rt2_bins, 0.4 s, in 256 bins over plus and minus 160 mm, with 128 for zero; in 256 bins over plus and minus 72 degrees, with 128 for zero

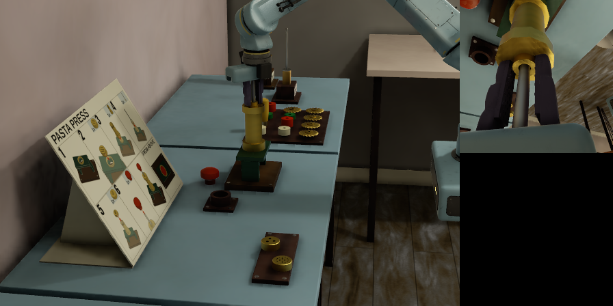R 612 15 207, 0 0 -100, -75 -66 0, 21. Camera 332 1792 727, 18 -92 -34, -98 -19 -2

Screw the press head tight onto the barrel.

0 126 133 128 128 128 63 255
